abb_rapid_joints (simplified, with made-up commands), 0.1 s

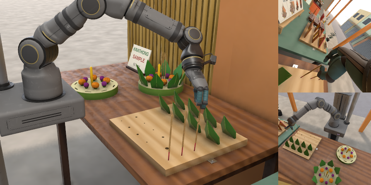R joints 45 45 11 73 125 -66 -76, 410 -422 150, -3 -7 -100, -45 -89 8, 7, tips 15 26 90, 15 53 92, 5 37 62. Torso joints 558. Base. Camera -148 -1013 507, 48 80 -36, 86 -51 0
MoveAbsJ [45.4,44.6,11.1,72.7,125.3,-65.8,-76.2], v10, fine, tool0;
g_MoveTo 6.9;
Set_thumb [14.7,25.6,90.3];
Set_index [15.4,53.4,92.1];
Set_middle [5.5,36.8,62.1];
Set_torso [558.2];
Set_base [0.0,0.0,0.0];

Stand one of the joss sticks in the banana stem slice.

MoveAbsJ [43.0,52.7,9.8,61.0,129.0,-76.7,-69.5], v500, fine, tool0;
g_MoveTo 7.1;
Set_thumb [14.5,24.7,90.3];
Set_index [15.4,53.4,92.0];
Set_middle [5.5,36.9,61.7];
Set_base [-0.1,0.1,0.0];
